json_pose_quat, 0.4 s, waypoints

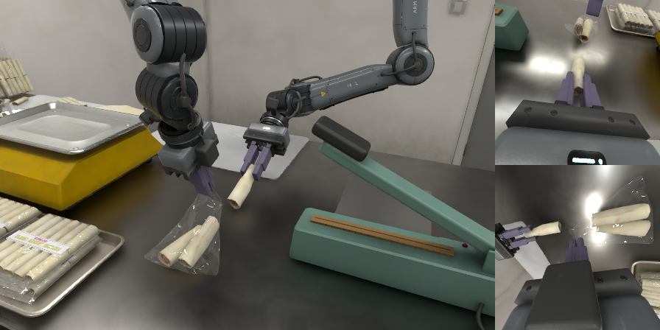R 481 -198 100, -33 19 -92, 81 -45 -38, 2. L 338 -111 58, 77 -38 -51, -44 -90 0, 18. Base. Camera 1082 -123 433, -90 0 -43, 0 100 1
{"right": {"position": [0.481, -0.198, 0.100], "rotation": [0.168, -0.846, -0.496, 0.098], "gripper": 0.002}, "left": {"position": [0.338, -0.111, 0.058], "rotation": [0.111, 0.847, -0.199, 0.480], "gripper": 0.018}, "base": [0.000, 0.000, 0.000]}

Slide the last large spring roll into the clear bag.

{"right": {"position": [0.480, -0.200, 0.099], "rotation": [0.208, -0.849, -0.471, 0.119], "gripper": 0.000}, "left": {"position": [0.352, -0.111, 0.084], "rotation": [0.134, 0.849, -0.259, 0.441], "gripper": 0.016}, "base": [0.000, 0.000, 0.001]}
